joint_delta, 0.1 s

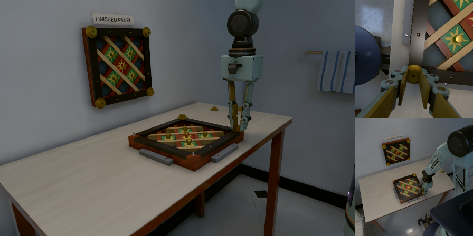R joints -10 24 140 0 16 102, 499 84 69, 0 0 -100, 100 -3 0, 25. Torso joints 23. Base. Camera 92 876 359, 64 -71 -29, -75 -66 -3

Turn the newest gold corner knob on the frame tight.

R500500500499500707475 B500500500
